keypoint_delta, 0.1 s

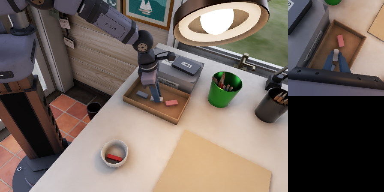R 97 572 580, 29 95 5, -14 10 -98, 22. Camera 599, 5 70 71, 100 -7 0

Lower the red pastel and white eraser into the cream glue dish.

R499488499499500495501498507
